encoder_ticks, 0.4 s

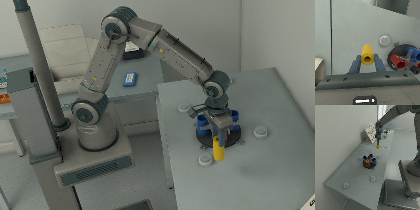R joints 32 23 -9 102 5 55 -49, 441 -309 1030, 1 0 -100, -11 99 0, 36. Torso joints 535. Base. Camera 30 -1281 1976, 17 78 -60, 95 -30 -11
2409,2306,1942,3212,2099,2675,1486,36,535,0,0,2048

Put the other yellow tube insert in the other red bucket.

2277,2275,1970,3220,2082,2699,1663,26,535,0,0,2048
